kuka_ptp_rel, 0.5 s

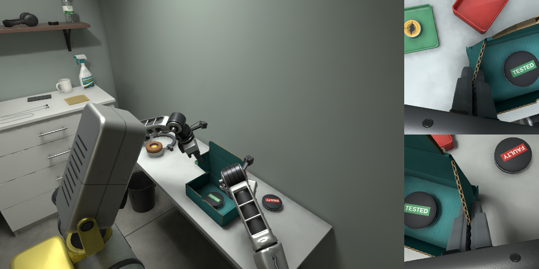R joints 87 31 -62 103 -113 91 37, 523 -75 133, 53 22 -82, 46 -88 6, 2. L joints 102 43 -77 97 -94 88 27, 524 161 151, 42 -15 -90, -46 -88 -7, 2. Torso joints 229. Base. Camera 0 -457 749, 56 65 -51, 76 -65 1

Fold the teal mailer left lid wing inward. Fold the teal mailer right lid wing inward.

R: PTP_REL {A1 -1.94, A2 -4.79, A3 -7.25, A4 11.91, A5 -22.50, A6 7.94, A7 33.91}
R: GRIP(0.1)
L: PTP_REL {A1 -1.05, A2 1.00, A3 -3.17, A4 17.85, A5 -18.25, A6 0.03, A7 38.37}
L: GRIP(0.3)
